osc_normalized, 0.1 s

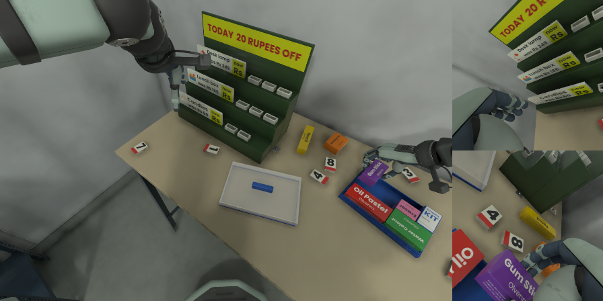R 430 -438 71, 1 -1 -100, 79 61 0, 35, tips 13 15 104, 20 62 105, 5 63 105, -8 35 49. L 525 87 279, 0 0 -100, -100 0 0, 81, tips 13 10 103, 18 -89 104, 3 -89 105, -11 -90 102. Base. Camera 129 -6 568, 62 -2 -79, -4 -100 0

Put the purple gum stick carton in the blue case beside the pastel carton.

[-0.009, 0.003, -0.011, 0.000, 0.000, 0.000, 0.51, 0.000, 0.000, 0.000, 0.000, 0.000, 0.000, 0.000, 0.000, 0.000, 0.000, 0.000, 0.000, 0.000, 0.000, 0.000, 0.000, 0.000, 0.000, -1.00, 0.000, 0.000, 0.000, 0.000, 0.000, 0.000, 0.000, 0.000, 0.000, 0.000, 0.000, 0.000, 0.000, 0.000, 0.000]
